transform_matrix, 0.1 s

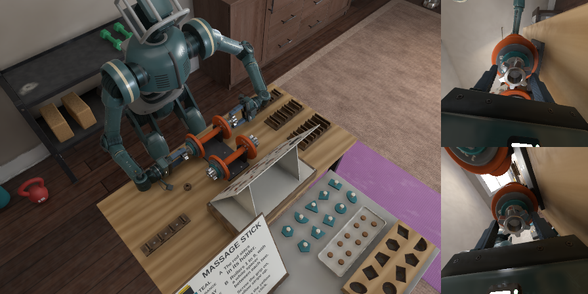R 335 -155 80, 2 100 -1, -23 -1 -97, 68. L 341 147 81, -1 -100 0, 22 0 -97, 68. Base. Camera 1081 -575 1216, -46 40 -79, 68 73 -3
right matrix: 0.973 -0.232 0.015 0.335 -0.017 -0.006 1.000 -0.155 -0.232 -0.973 -0.010 0.080; gripper: 0.068
left matrix: -0.975 0.222 -0.012 0.341 0.012 0.000 -1.000 0.147 -0.222 -0.975 -0.003 0.081; gripper: 0.068
base: 0.000 0.000 0.000

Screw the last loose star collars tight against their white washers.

right matrix: 0.976 -0.216 0.014 0.335 -0.016 -0.009 1.000 -0.155 -0.216 -0.976 -0.012 0.080; gripper: 0.028
left matrix: -0.978 0.208 -0.011 0.341 0.011 0.001 -1.000 0.148 -0.208 -0.978 -0.004 0.081; gripper: 0.028
